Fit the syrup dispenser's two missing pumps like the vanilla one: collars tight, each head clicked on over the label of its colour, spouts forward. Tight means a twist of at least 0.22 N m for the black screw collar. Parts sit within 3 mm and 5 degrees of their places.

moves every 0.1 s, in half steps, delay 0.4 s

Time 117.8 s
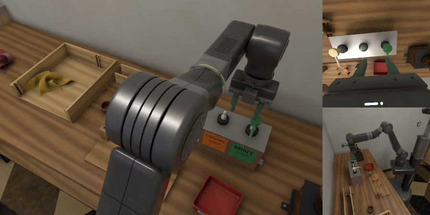C549 R556642362500600500588500453054e497560294

R402536489
R402536489
R402536487
R400534487
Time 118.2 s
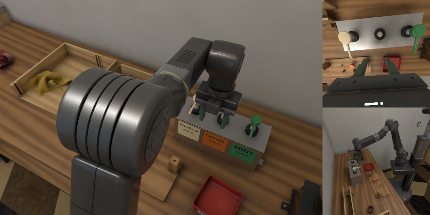C549 R534651360500600500588500453054e486555289

R402536489
R404540489
R414552490
R431568490
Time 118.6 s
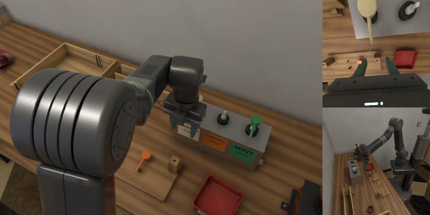C549 R512659358501600500588499452054e477552287

R454574493500502502500
R479562495
R495544497
R499526498
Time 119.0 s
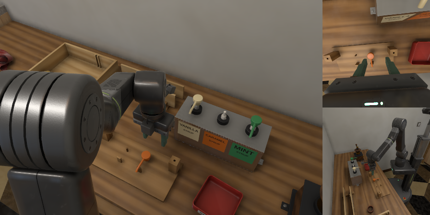C549 R491669356501600500588499452054e469552288

R500510498
R500502498
hold
hold
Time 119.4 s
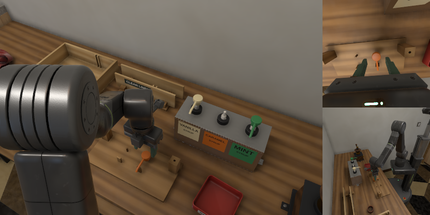C549 R485683356500600499587500451054e467556295

R500510498
R500524498502498500500
R500528498
R502524499
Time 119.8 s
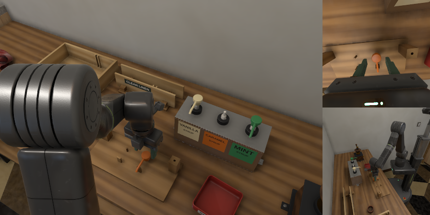C549 R485684356500600499587500451054e467557297

R501518496
R500510498
R500502498
hold
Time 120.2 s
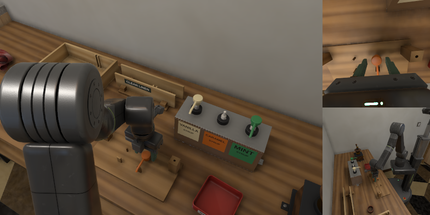C549 R485689356500600500588500452054e467558299

R501500496500500500465
hold
R500498498
hold
hold
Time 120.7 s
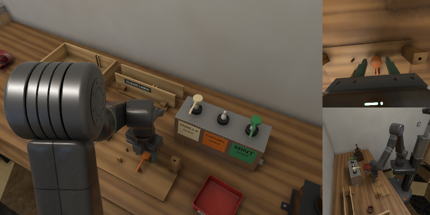C549 R485692356500600500588500452054e467560301

hold
hold
hold
R500478498
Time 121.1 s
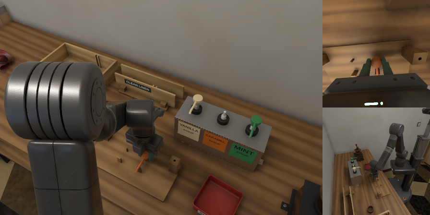C549 R485692356500600500588500452030e467560301

R500452498
R506424499
R512406501
R525398506
R539400509
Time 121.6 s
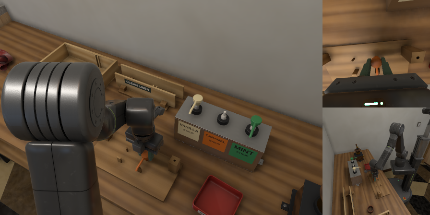C549 R485688356500600500588500452029e467559300

R554410513
R568420518
R579430523
R587442525
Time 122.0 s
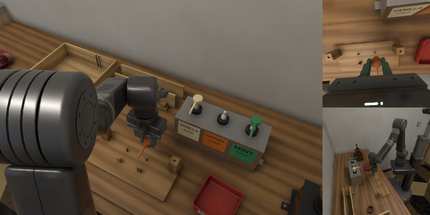C549 R489668357500600500588500452029e468552289

R592452526500498498500
R596456527
R597458525
R597458525500500500500
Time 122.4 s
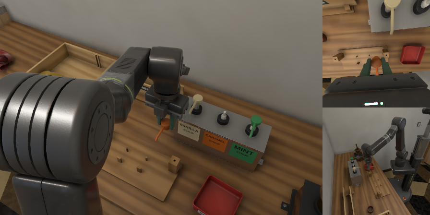C549 R505651361499600500588501452029e473550284

R596460527
R592466526
R583490522
R568518518
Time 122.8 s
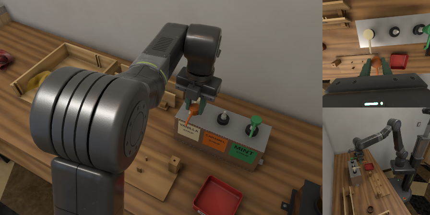C549 R526642367500600500588500453029e481554290

R540540512
R518548502
R502536499
R500518498
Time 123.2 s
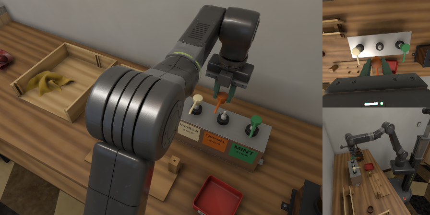C549 R546638373499600500588500453029e492561298

R499506498
hold
hold
hold
